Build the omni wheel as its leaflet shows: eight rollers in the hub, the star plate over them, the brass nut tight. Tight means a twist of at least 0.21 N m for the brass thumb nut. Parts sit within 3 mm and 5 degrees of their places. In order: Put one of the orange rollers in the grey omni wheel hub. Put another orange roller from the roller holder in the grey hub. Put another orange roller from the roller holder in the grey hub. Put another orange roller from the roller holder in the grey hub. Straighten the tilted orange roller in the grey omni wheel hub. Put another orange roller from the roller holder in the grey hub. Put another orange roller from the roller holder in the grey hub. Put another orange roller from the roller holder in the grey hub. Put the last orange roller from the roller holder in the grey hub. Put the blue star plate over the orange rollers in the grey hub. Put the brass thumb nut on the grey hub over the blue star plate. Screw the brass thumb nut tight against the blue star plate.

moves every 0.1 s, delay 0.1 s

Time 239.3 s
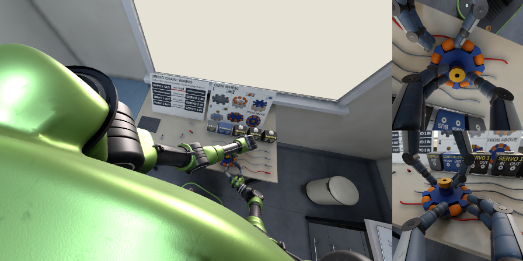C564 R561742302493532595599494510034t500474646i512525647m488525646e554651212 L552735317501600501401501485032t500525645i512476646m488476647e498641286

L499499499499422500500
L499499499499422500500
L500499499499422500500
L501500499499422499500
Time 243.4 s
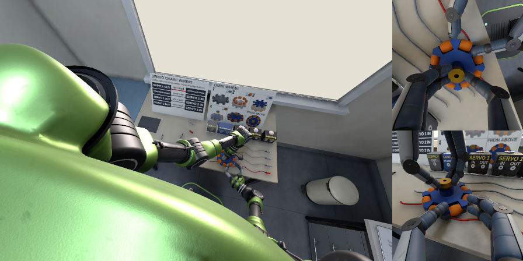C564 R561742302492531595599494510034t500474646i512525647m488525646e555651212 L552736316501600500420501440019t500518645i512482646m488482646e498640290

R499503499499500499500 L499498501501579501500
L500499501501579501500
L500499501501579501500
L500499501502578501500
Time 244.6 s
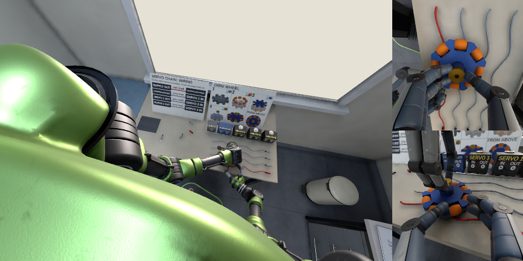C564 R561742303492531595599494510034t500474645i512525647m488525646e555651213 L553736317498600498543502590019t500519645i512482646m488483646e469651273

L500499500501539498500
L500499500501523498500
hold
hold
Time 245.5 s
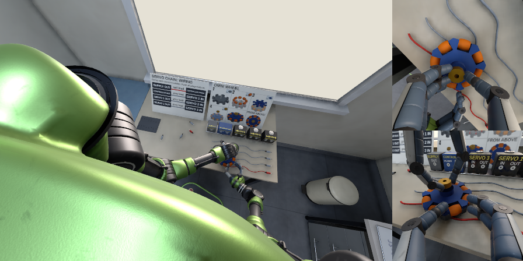C564 R561742303492531595599494510034t500474646i512525647m488525646e555651213 L553736317500600500577500563019t500518645i512482646m488483646e466651272

L499498500500484500500t500501500i500499500m500499500
L499499500500475500500t500503500i500498500m500498500
Rt500499500 L499499500500460500500t500503500i500496500m500497500
L499499500500446500500t500503500m500497500
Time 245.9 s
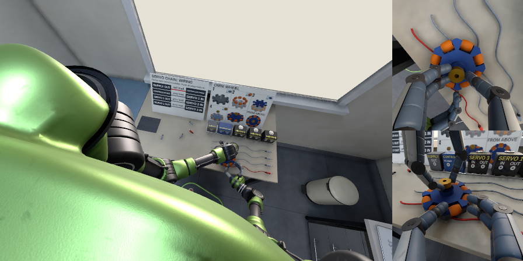C564 R561742303492532595599494510034t500474646i512525647m488525646e555651212 L553736317500600500568500574023t500521645i512480646m488480646e467651272

L499498501501434500500
L500498501501427500500
L500498501502424500500t500501500i500499500m500499500
L500499500501422500500t500502500i500499500m500498500
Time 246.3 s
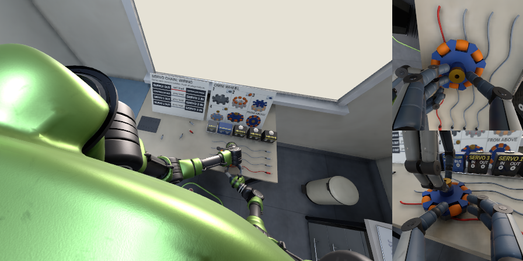C564 R561742303492532595599494510034t500474645i512525647m488525646e555651212 L553736317500600499510501600029t500524645i512477646m488478646e474650274

L499499499501422501500
L499499499500422501500i500499500
L498498499500422502500
L498498498499422501500
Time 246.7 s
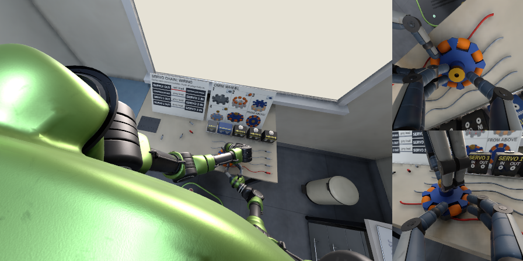C564 R561742303492532595599494510035t500474645i512525647m488525646e555651212 L553736317502600500424501565032t500525645i512476647m488476646e492645281

L498498498499423501500
L499499498499423501500
L499499498499423501500
L499499498498422500500
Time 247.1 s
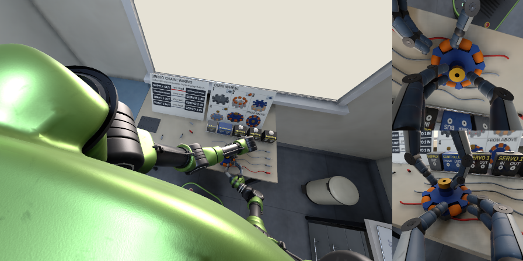C564 R561742303492532595599494510035t500473645i512525647m488525646e554651212 L552736317501600501400501496032t500526645i512476647m488476646e498641286

L499499498498422500500
L500499499499422499500
L500500499499422499500
L500500499499422499500
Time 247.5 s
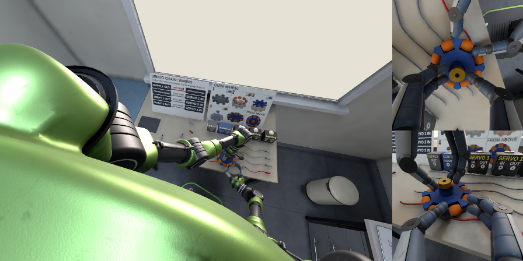C564 R561742302492532595599494510035t500473645i512525647m488525646e554651212 L552735316500600501438501422032t500526645i512476647m488476646e497641290

L500500499499422499500
L500499499499422499500
L500499499499422499500
Rt500500501 L500499500500422498500
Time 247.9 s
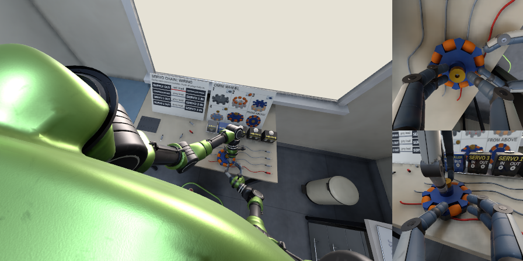C564 R561742302492532595599494510034t500474645i512525647m488525646e555651212 L553736316499600501519501402032t500526645i512476647m488476646e485646287

L500499500501422498500
L500500500501423498500
L500499500501427498500
Rt500499500 L501499501501432498500
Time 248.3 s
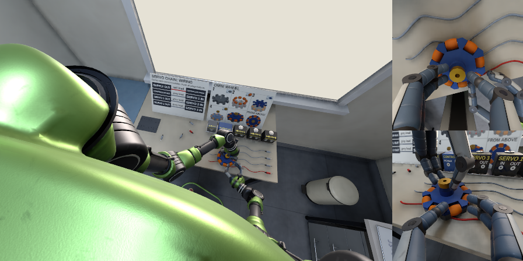C564 R561742303492532595599494510034t500474646i512525647m488525646e555651212 L553736317498600500591502459032t500526645i512476647m488476646e471650276

L502499501501444498500
L502499501502457498500
Rt500499500 L501499500501473498500
L501499500
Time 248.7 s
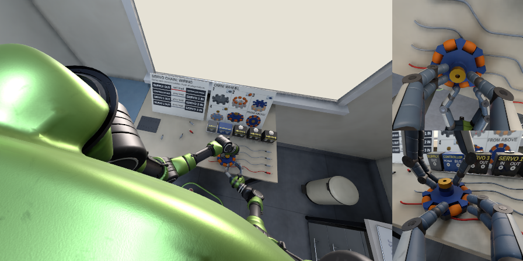C564 R561742303492532595599494510034t500474646i512525647m488525646e555651212 L553736317499600499599501514032t500526645i512476647m488476646e467651273

hold
hold
hold
hold
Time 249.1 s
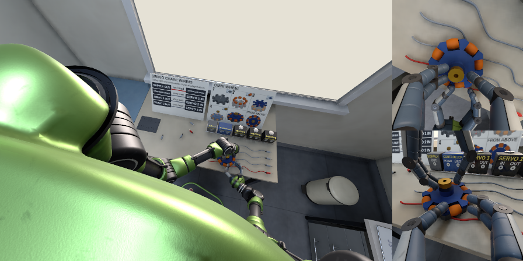C564 R561742303492532595599494510034t500474646i512525647m488525646e555651212 L553735317500600500596500526032t500526645i512476647m488476646e466651272

L499500499501503500500t500494500i500505500m500505500
L499499499500507500500t500490500m500510500
L499500499500516500500t500495500i500505500m500506500
L499500500500525500500t500501500i500505500m500504500
L499501499500541500500t500501500i500505500m500499500
